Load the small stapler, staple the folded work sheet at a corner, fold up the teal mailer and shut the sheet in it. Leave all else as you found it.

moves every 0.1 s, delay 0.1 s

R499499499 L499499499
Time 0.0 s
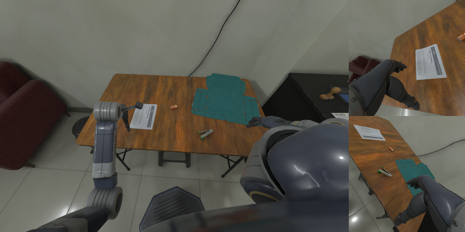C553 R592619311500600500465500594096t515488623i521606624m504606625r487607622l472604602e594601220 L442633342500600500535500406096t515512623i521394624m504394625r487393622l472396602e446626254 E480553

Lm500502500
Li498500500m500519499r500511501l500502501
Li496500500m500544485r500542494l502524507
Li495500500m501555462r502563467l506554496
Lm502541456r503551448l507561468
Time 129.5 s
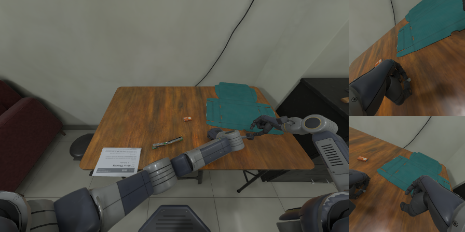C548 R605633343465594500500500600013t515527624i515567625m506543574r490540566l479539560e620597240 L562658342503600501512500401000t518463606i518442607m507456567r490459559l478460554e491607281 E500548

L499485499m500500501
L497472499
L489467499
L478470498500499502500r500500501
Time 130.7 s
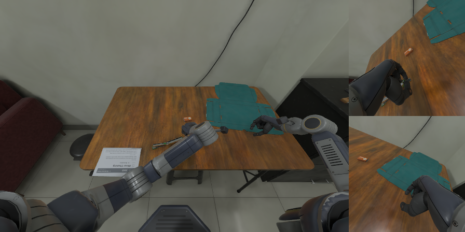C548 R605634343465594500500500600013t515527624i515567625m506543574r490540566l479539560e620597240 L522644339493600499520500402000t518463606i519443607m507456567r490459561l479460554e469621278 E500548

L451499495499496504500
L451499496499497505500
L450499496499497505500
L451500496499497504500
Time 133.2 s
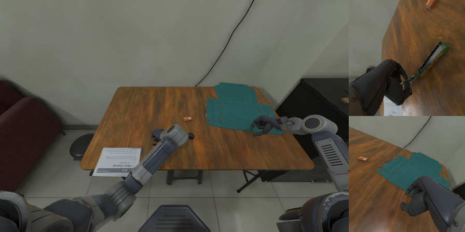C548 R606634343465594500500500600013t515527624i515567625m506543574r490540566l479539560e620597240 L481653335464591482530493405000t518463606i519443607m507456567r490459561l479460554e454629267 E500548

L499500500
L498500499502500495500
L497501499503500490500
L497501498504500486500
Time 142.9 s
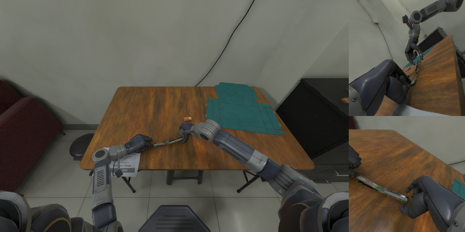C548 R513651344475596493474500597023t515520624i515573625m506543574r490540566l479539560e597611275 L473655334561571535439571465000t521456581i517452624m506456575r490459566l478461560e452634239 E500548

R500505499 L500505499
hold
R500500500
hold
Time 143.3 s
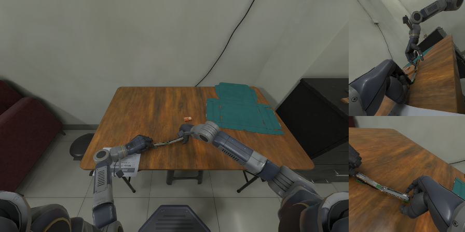C548 R513653344475597493474500597023t515520624i515573625m506543574r490540566l479539560e596612275 L473656334562570536439571465000t521456581i517451625m506456575r490459566l478461560e452634240 E500548

hold
Rt500504500i500495500
Li500503499
hold
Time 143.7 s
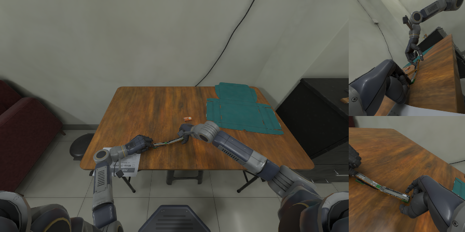C548 R513653344475596493474500597021t515522624i515571625m506543574r490540566l479539560e596612275 L473656334562570536439571465000t521456581i517451625m506456575r490459566l478461560e452634240 E500548

Rt500503501i500495500 Li501503499
Ri500495500 Li501504499
Rt500503500i500495500
Rt500505500i500495500
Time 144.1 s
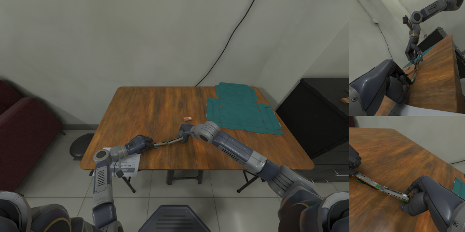C548 R513653344475597493474500597014t515525625i515566625m506543574r490540566l479539560e596612275 L473656334562570536439571465000t521456581i517451625m506456575r490459566l478461560e452634240 E500548

Rt499505500i500495500
Rt500504500i501495500 Li500504499
Rt500500499
Rt501505498i501495498m500500499
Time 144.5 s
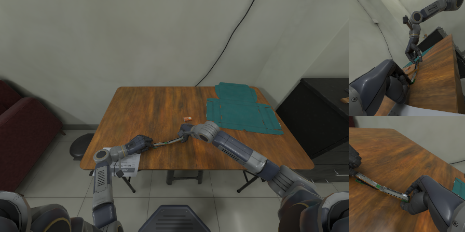C548 R513653344475597493474500597009t515528624i516561626m506543574r490540566l479539560e596612275 L473656334562570536439571465000t521456581i517451625m506456575r490459566l478461560e452634240 E500548

Rt501511497i501490496m500500497r500500497l500500497
Rt501516496i502487495l501500497 Li501505498
Rm500500497r500500497
Rt501514496m500500497r500500497l501501498
Rm500500497l501501498
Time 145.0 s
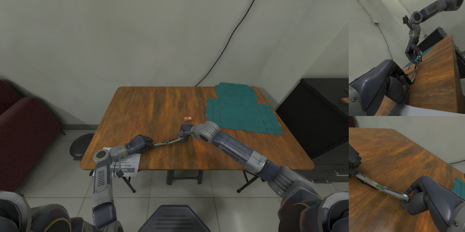C548 R513653344475597493474500597007t515530624i516560625m506544571r490540563l479539557e596612275 L473656334562570536439571465000t521456581i517451625m506456575r490459566l478461560e452634240 E500548

Rm500500497r500500497l500500498 Li500504499
Rm500500497r500500497l500500498
Li501505498
Rm500500497r500501497l500501498 Li501506498
Li501506498
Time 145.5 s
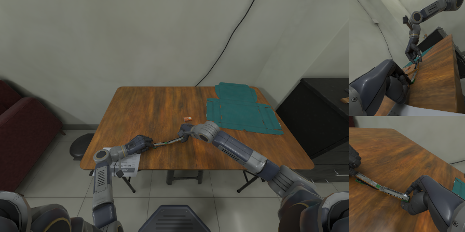C548 R513653344475596493474500597007t515530624i516560625m507544566r490540558l479540553e596612275 L473656334562570536439571465000t521456581i517451625m506456575r490459566l478461560e452634240 E500548

Rm500500497l500501498 Li501507498
Li501506498
R500497499m500501498r499501499l500501499 Li501506498
R500494499e503496503
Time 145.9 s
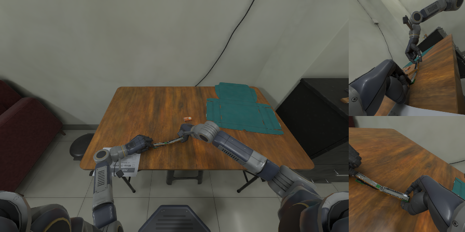C548 R513652344475596493474500597007t515530624i516560625m507544563r490541557l478541551e596612275 L473656334562570536439571465000t521456581i517452625m506456575r490459566l478461560e452634240 E500548

R499489500500500501500e503494504
R497485499500500502500t502514496r500502499e502495505
R494481498500500502500
R490479496499500502500
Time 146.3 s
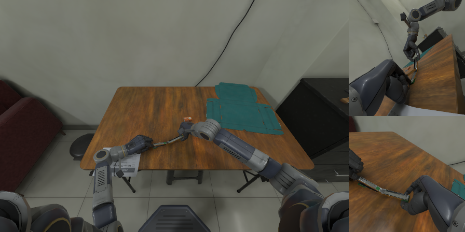C548 R512646344473596493474500597007t516530624i516560625m507545563r490543556l478542551e597610277 L473656334562570536439571465000t521456581i517452625m506456575r490459566l478461560e452634240 E500548

R485479495499500502500
R483481495499500503500
R481485494
R479489494500500502500
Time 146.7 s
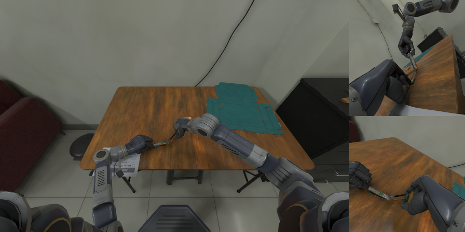C548 R506639342469595492474500597007t516530624i516560625m507545563r490543555l478542551e595609281 L473656334562570536439571465000t521456581i517452624m506456575r490459566l478461560e452634240 E500548

R478491494500500503500
R477494493499500503500e489499510
R477498493499500503500
R477502493
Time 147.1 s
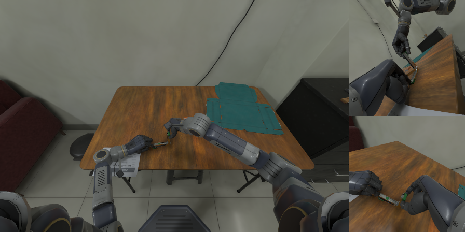C548 R496636339466594491474500597007t516530624i516560625m507545563r490543555l478542551e590609286 L473656334562570536439571465000t521456581i517452624m506456575r490459566l478461560e452634240 E500548

R478504493500500502500
R480507494500500503500
R482509495
R484510495499500502500
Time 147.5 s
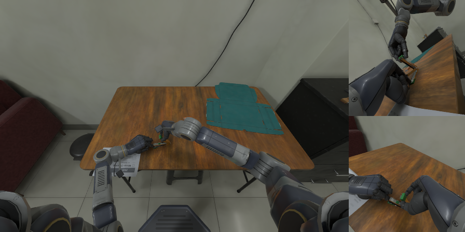C548 R485639337463592491474500597007t516530624i516560625m507545563r490543555l478542551e583611287 L473656334562570536439571465000t521456581i517452624m506456575r490459566l478461560e452634240 E500548

R487510496499500502500
R490510496500500502500e496502499
R492510497e497502499
R493509497500500502500
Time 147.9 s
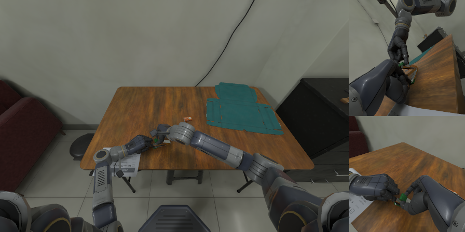C548 R481643335461592490474500597007t516530624i516560625m507545563r490543555l478542551e580613287 L473656334562570536439571465000t521456581i517452624m506456575r490459566l478461560e452634240 E500548

R494507498
R496506498
R496506498
R497505498499500501500 Li501505498
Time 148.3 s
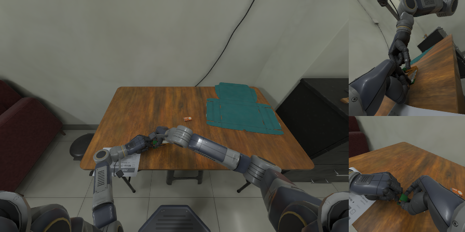C548 R479647335460591490474500597007t515531624i516560625m507545563r490543555l478542551e579615286 L473656334562570536439571465000t521456581i517453624m506456575r490459566l478461560e452634240 E500548

R498502499
R499502499 Li500504498
R499502499 Li500503499
R499502499
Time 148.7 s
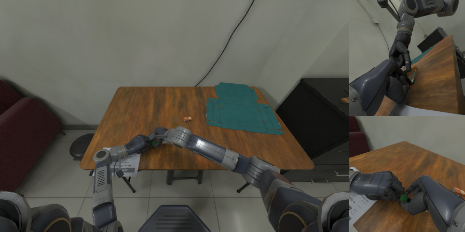C548 R478648335459591489475500597007t515531624i516560625m507545563r490543555l478542551e578615285 L473656334562570536439571465000t521456580i517453624m506456575r490459566l478461560e452634240 E500548

hold
hold
R499500499t502510497i501490497
R499499499t501503499i501497499
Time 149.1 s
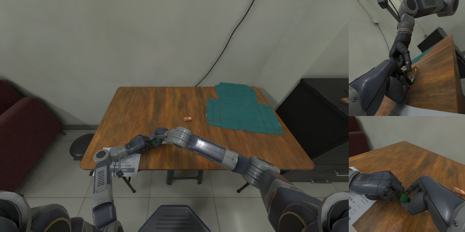C548 R478648335459591489475500597007t515531624i516560625m507545563r490543555l478542551e578615285 L473656334562570536439571465000t521456580i517453624m506456575r490459566l478461560e452634240 E500548

Rt500499500i500501500
Rt500498500i500502500
Rt500497500i500503500
Rt500496500i500504500
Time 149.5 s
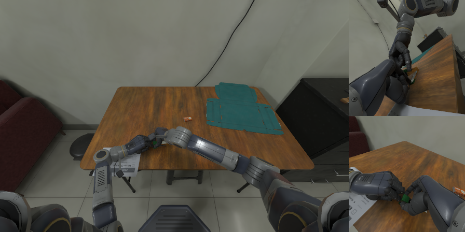C548 R478648335459590489474500597010t515529624i516563625m507545563r490543555l478542551e578615285 L473656334562570536439571465000t521456580i517452625m506456575r490459566l478461560e452634240 E500548

R501499500t500491500i499511500m500499505r500498504l501498502
Rm500499506l500499503
Rm500500506r500498507l501498506
Rm500500506r500500504
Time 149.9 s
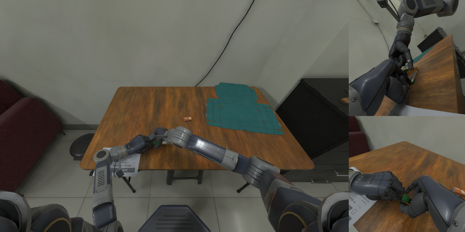C548 R478648335459590489474500597024t515520624i515573625m507544568r490541560l478540554e578615285 L473656334562570536439571465000t521456580i517452625m506456575r490459566l478461560e452634240 E500548

R500496499m500500505r500500503l500500502 L500501499
R500489499m499500504r500500502l500500502 L498498498
R500482500r500500502 L494495497
R500477499r500500502l501499503 L490491496
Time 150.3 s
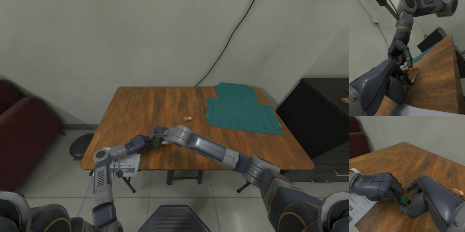C548 R478645335459590489475500597025t515519624i515574625m506544573r490541563l478540558e578615286 L472655333561570535439571465000t521456580i517454624m506456575r490459566l478461560e452634239 E500548

R501476498m500500501r500500502l500500501e501489511 L485486496i500500499
R501476499l500500501e501488512 L481481495i500498501
R500479499r500499501 L481478494i500498501
R500482499 L482479494
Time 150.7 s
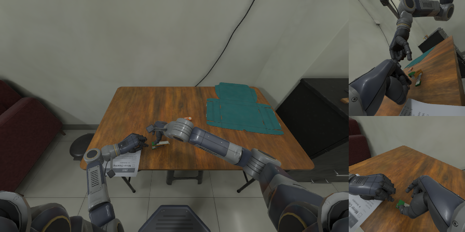C548 R478633334459590489474500597025t515519624i515574625m506544574r490541566l478539559e578610291 L464647331561571536439571465000t521456580i518454624m506456575r490459566l478461560e452634241 E500548

R500487500 L487485495i499498501
L495493498
hold
R501500499
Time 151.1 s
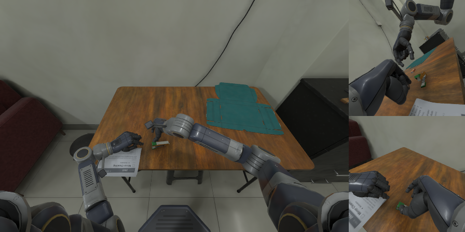C548 R478630335459591489475500597025t515519624i515574625m506544574r490540566l478539560e578609292 L461644330561571535439571465000t521456580i517453624m506456575r490459566l478461560e452634243 E500548

hold
Lt500500502i499496501
Lt499501516i498482504
Lt497518537i497462504
Lt495546541i497452501
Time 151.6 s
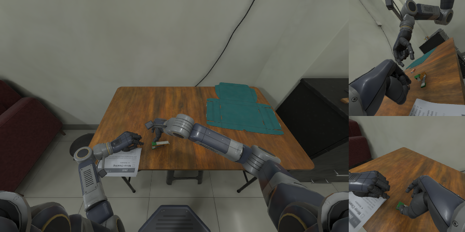C548 R478630334459591489474500597025t515519624i515574625m506544574r490540566l478539560e578609292 L461644330561571535439571465000t520456590i516445627m506456575r490459566l478461560e452634243 E500548

Lt496550526i500457496l501500500
Lt498538507i501473495
Lt499518498
Lt499508498
